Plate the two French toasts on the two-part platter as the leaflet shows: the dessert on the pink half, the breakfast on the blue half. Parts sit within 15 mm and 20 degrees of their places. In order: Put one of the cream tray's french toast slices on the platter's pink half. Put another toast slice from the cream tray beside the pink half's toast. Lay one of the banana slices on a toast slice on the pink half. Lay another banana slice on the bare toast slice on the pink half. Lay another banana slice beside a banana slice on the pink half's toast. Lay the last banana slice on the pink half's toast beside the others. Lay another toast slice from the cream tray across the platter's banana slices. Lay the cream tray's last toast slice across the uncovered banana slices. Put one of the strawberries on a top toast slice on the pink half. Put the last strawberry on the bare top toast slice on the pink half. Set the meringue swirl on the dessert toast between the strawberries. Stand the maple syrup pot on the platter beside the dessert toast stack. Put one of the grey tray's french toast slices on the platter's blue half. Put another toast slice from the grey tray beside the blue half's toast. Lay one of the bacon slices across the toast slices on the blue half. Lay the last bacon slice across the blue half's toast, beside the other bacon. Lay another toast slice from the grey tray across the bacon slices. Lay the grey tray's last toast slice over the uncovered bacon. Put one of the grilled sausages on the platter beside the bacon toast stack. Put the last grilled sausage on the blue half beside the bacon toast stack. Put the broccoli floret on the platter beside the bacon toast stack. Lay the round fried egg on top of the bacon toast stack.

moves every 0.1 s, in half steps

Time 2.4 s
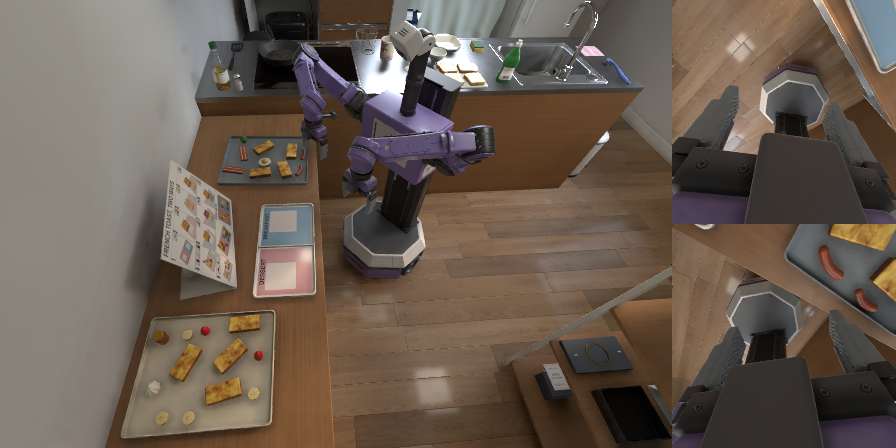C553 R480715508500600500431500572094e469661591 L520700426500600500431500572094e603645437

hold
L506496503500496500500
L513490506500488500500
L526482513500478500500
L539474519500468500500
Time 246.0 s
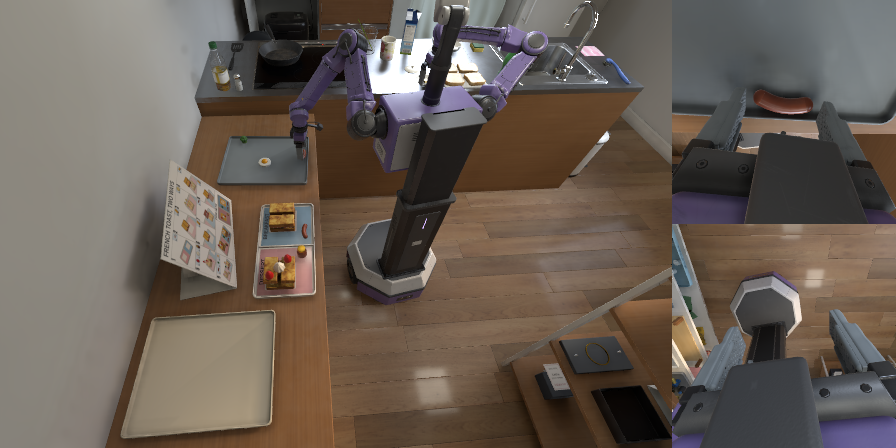C553 R612692603500600500597500525094e690637572 L462752548500600500510500599079e515632557

L498514501499500498497
L498514501
L500514500500500500500
L499514498
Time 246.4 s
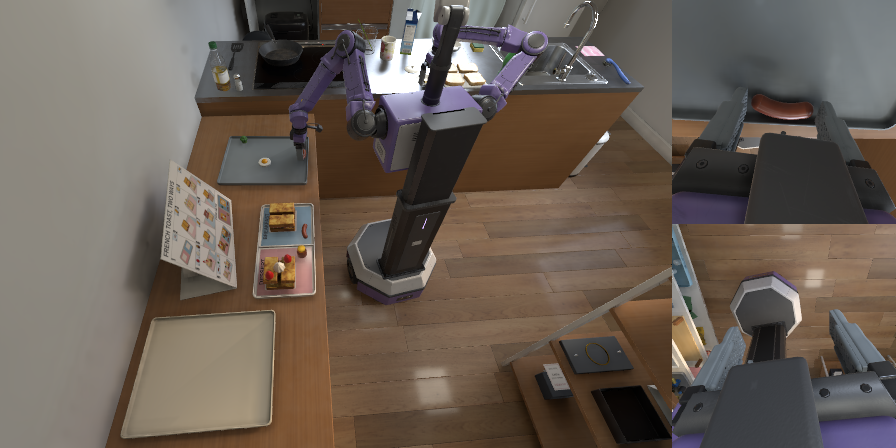C553 R612692603500600500597500525094e690637572 L462754548500600500510500599076e514633558

L501514497
L500514500
L500512500
hold
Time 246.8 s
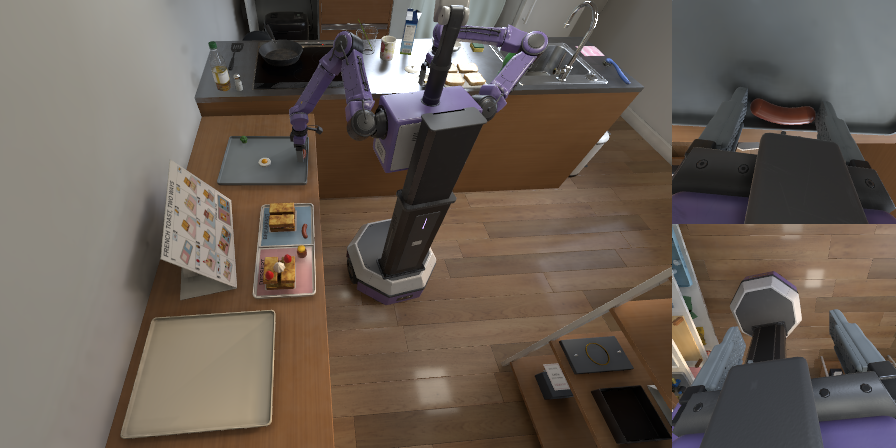C553 R612692603500600500597500525094e690637572 L462756548500600500510500599076e512634558

hold
hold
L500500500500500500497
hold
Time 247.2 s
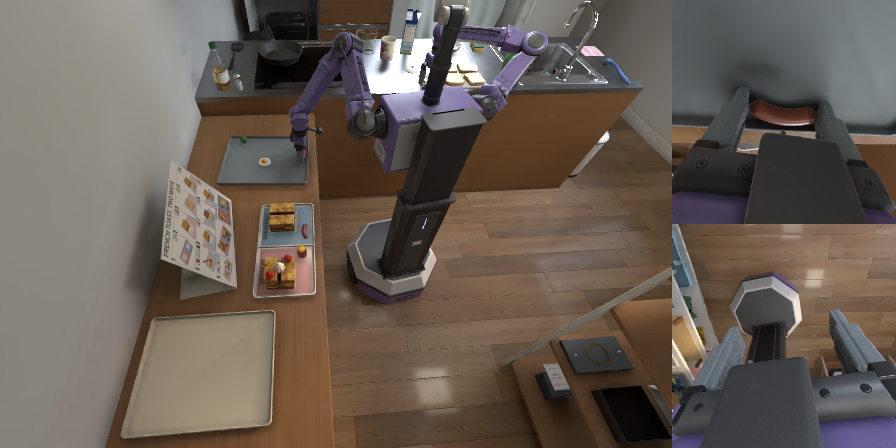C553 R612692603500600500597500525094e690637572 L462756548500600500510500599073e511634558

L500500500500500500497
hold
L500500500500500500497
hold
hold
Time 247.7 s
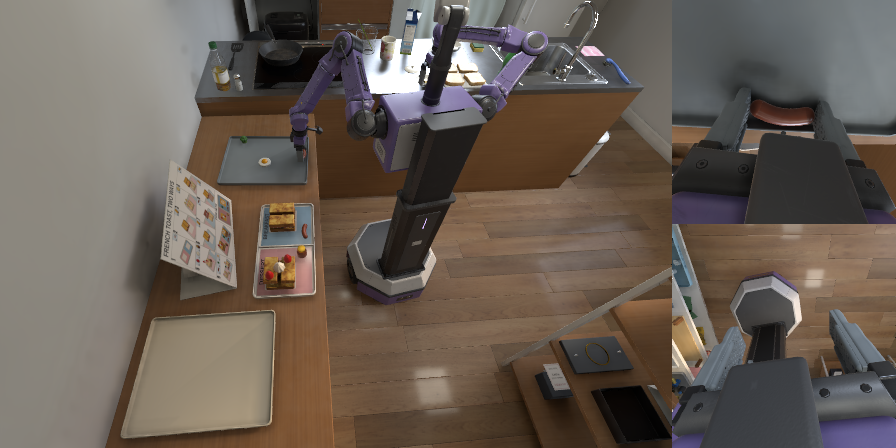C553 R612692603500600500597500525094e690637572 L462756548500600500510500599070e511634558

hold
L500484500
L499466498
L496442493500494500500e540476489
L492432486500486500500
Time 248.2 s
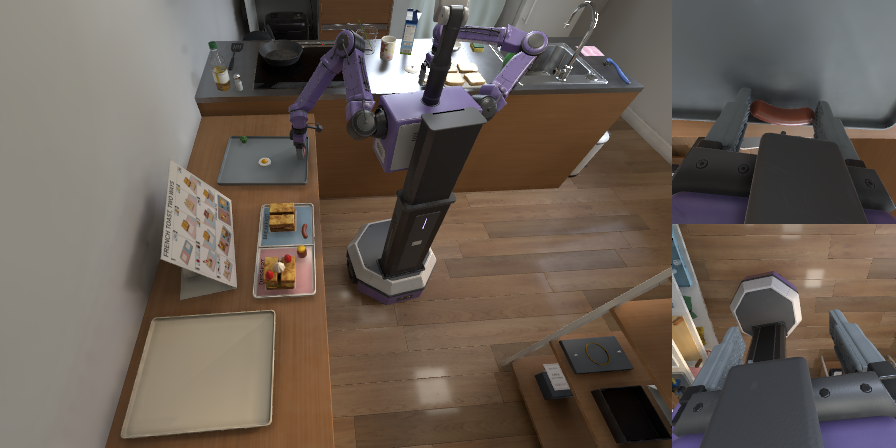C553 R612692603500600500597500525094e690637572 L462752548500600500510500600070e514632557

L481438471500472500500
L473452458499460498500
L466470448499452498500
L461482444499448498500
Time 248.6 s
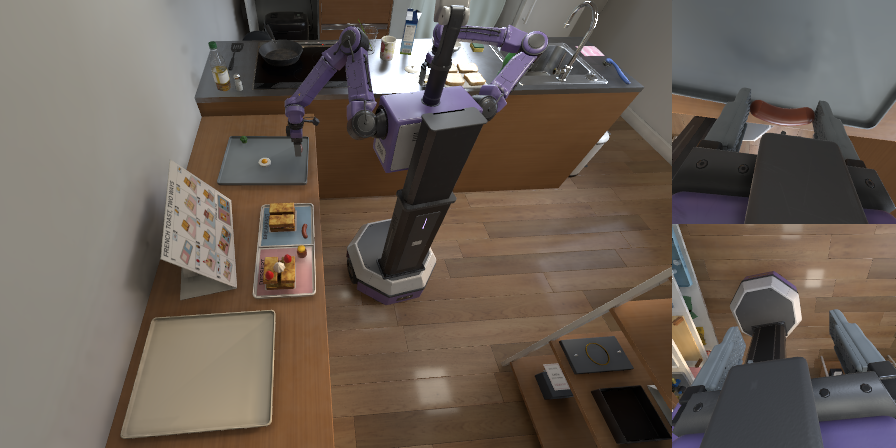C553 R612692603500600500597500525094e690637572 L458743542500600500491500600070e516629554

L463490443500446500500e464504498
L464492442498446501500
L467494443498444501500
L470494443498446501500
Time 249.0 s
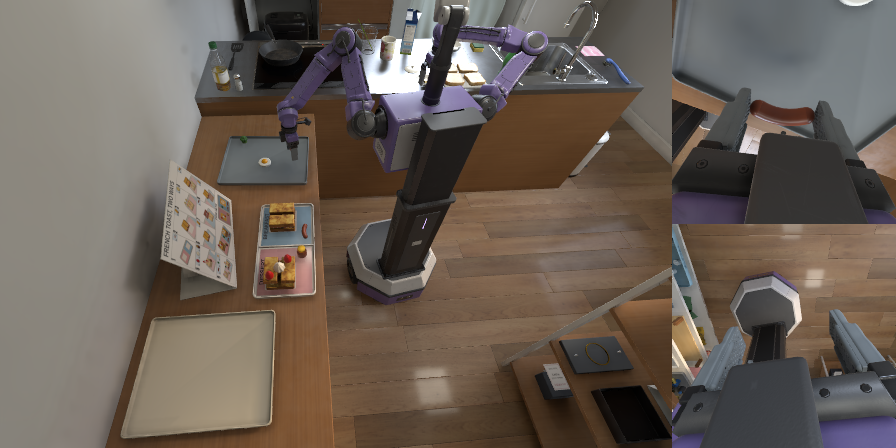C553 R612692603500600500597500525094e690637572 L452742533500600500461500592070e510629554

L473496444500446500500
L477496444500446500500
L479496443500446500500e468508493
L482496444498446501500
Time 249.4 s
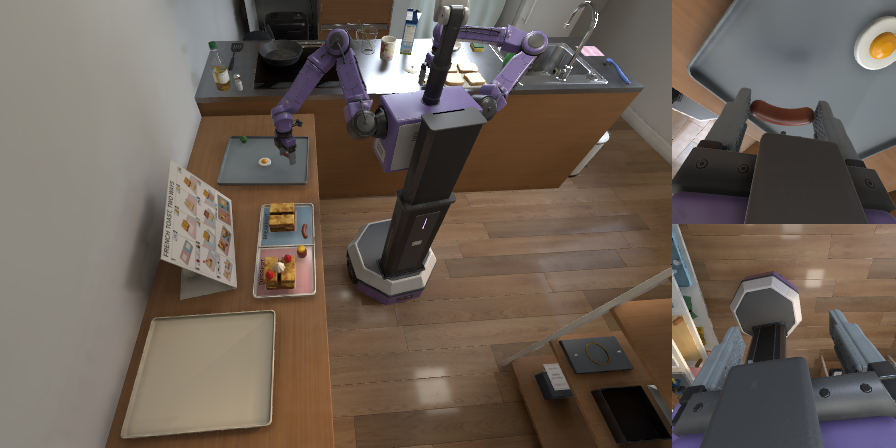C553 R612692603500600500597500525094e690637572 L448741524501600500435500576070e504630552

L483496445498446501500
L485496446498446501500
L488496447500446500500
L490496446500446500500
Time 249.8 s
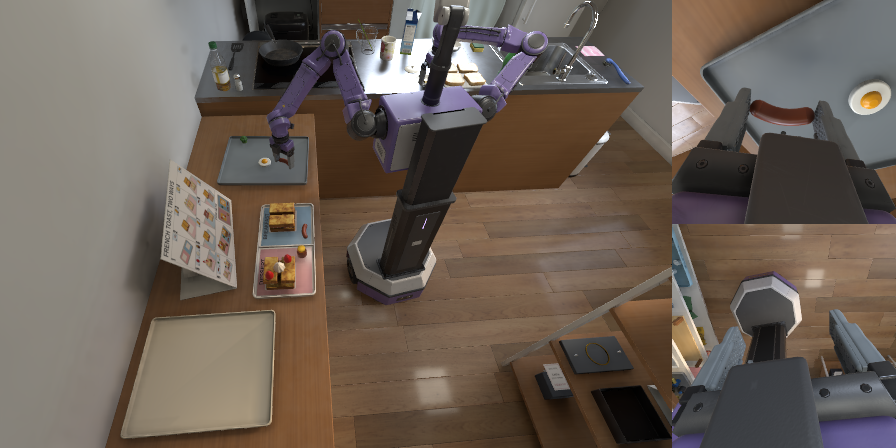C553 R612692603500600500597500525094e690637572 L445740515500600500415500552070e499631550

L494496446500446500500e471506489
L496496445500446500500e473506490
L499496445498446501500e474506492
L500496447500446500500e475504489
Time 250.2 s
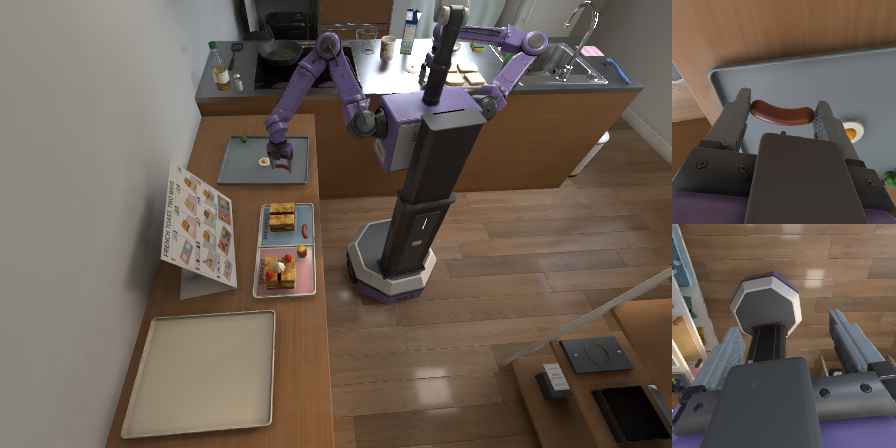C553 R612692603500600500597500525094e690637572 L445740506500600500403500524070e494632548

L502496448500446500500
L504496447500446500500
L507496448498446501500
L510496448498446501500
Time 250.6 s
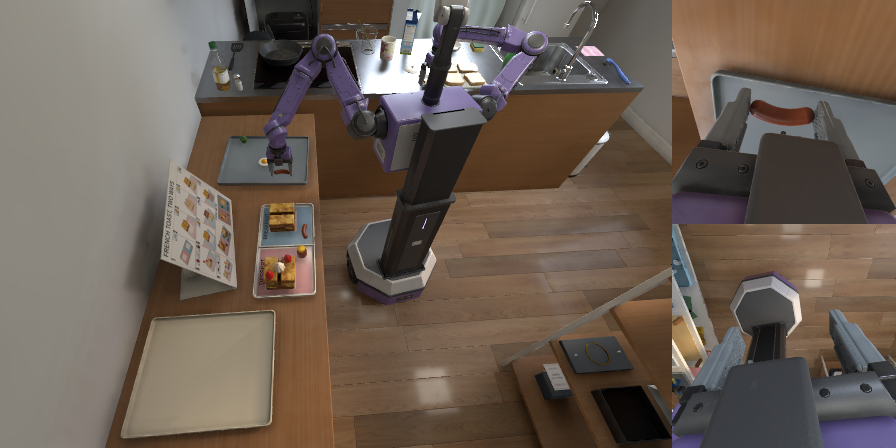C553 R612692603500600500597500525094e690637572 L445739498500600500400500494070e490632545

L512494449498446501500
L514496448500446500500e479504487
L517496449500444500500e479506487
L519496448500444500500e478506485
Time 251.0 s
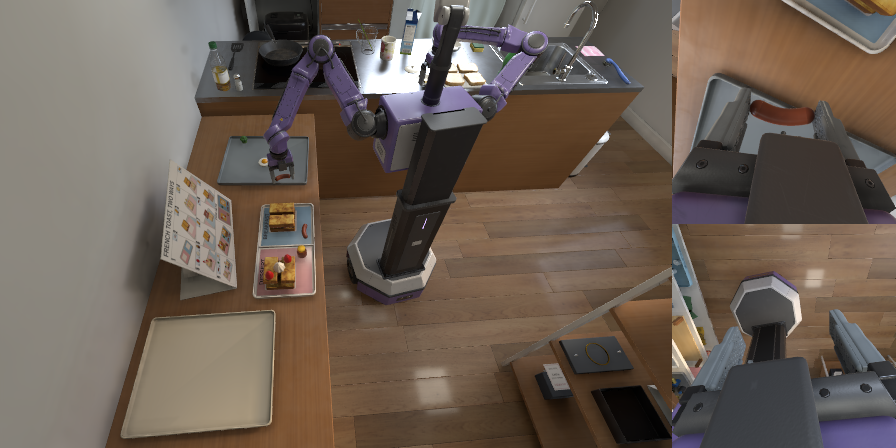C553 R612692603500600500597500525094e690637572 L447738489500600500407500463070e486632543

L522496450500446500500e479504484
L524496449500446500500
L527496450500446500500
L529496451500446500500
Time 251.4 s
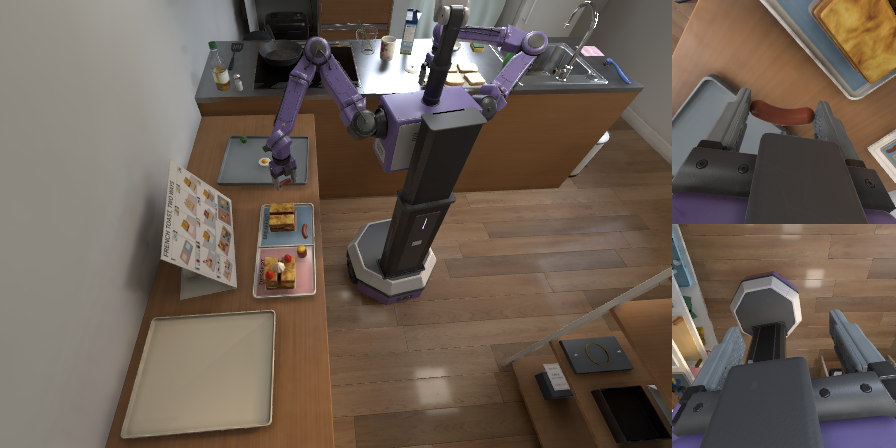C553 R612692603500600500597500525094e690637572 L451738481500600500423500437070e483633540

L531498450499446498500
L534498451499446498500
L537500451499446498500e479508480
L539500452498446501500e479508480
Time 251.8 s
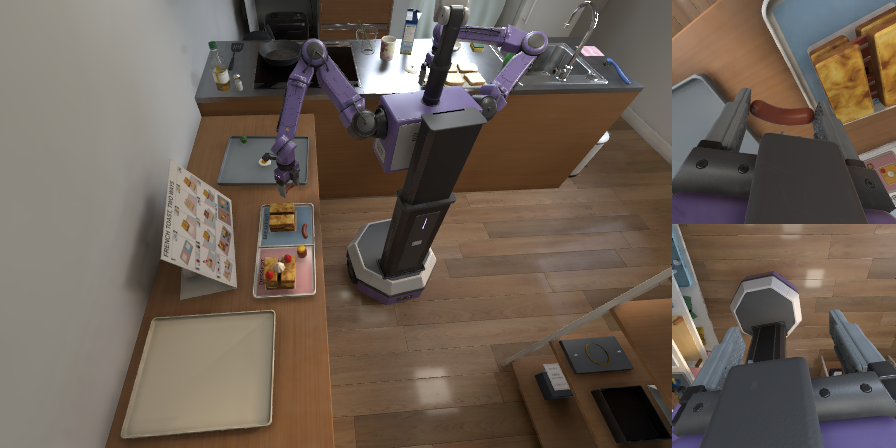C553 R612692603500600500597500525094e690637572 L456738473500600500446500416070e480633536

L541500451498446501500e478508478
L543498450498446501500e476506474
L546500451500446500500e476506470
L547500453500446500500
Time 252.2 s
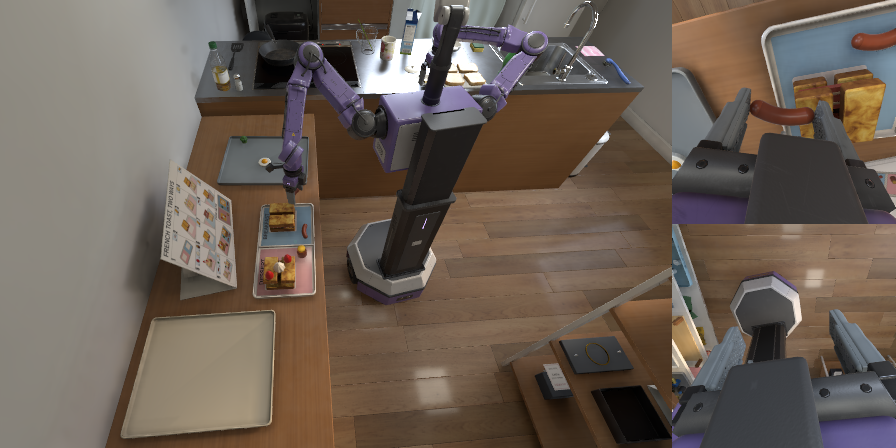C553 R612692603500600500597500525094e690637572 L463737465500600500474500404070e476634532

L545500458500450500500
L543500462499456498500
L536502470499464498500
L528504477500474500500
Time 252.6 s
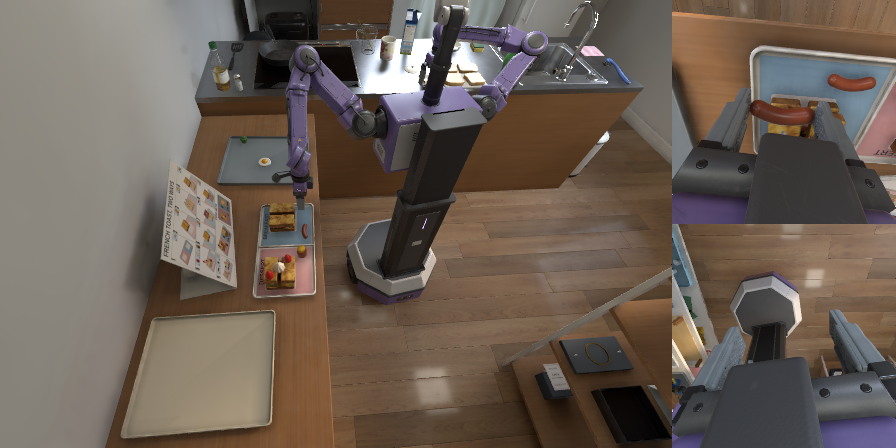C553 R612692603500600500597500525094e690637572 L470738458500600500500500400070e473634527

L517504486500484500500
hold
hold
hold
